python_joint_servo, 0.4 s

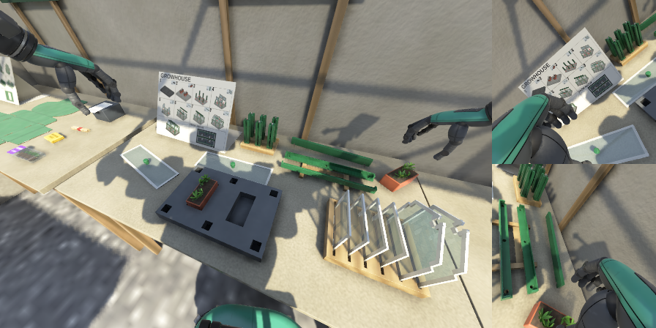R joints 102 71 -92 69 111 -61 -36, 582 -461 182, 0 0 -100, 87 49 0, 67, tips 15 6 124, 21 88 125, 4 89 125, -12 89 122, -27 88 110. L joints 77 76 -40 88 91 -83 -11, 519 442 311, 0 0 -100, -94 34 -1, 64, tips 15 -7 125, 21 -86 125, 4 -86 125, -13 -87 122, -28 -89 109. Torso joints 237. Base. Head 7 37. Camera 143 10 492, 71 9 -70, 12 -99 -2
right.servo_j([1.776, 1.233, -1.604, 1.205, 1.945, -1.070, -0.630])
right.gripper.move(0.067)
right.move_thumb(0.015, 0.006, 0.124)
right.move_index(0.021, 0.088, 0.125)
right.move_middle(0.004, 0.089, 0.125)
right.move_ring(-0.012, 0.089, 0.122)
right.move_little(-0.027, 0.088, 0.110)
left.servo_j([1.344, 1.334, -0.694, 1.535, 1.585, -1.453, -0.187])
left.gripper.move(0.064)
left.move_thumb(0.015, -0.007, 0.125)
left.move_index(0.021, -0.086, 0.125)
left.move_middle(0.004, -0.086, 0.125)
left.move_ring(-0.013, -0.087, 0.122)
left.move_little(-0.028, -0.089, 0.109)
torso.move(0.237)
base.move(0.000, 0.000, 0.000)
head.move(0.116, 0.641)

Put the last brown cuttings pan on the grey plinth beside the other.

right.servo_j([1.612, 1.107, -1.581, 0.914, 2.099, -1.028, -0.922])
right.gripper.move(0.068)
right.move_thumb(0.015, 0.005, 0.124)
right.move_middle(0.004, 0.088, 0.125)
right.move_little(-0.028, 0.090, 0.109)
left.servo_j([1.346, 1.336, -0.692, 1.536, 1.587, -1.455, -0.187])
left.gripper.move(0.065)
left.move_thumb(0.015, -0.006, 0.125)
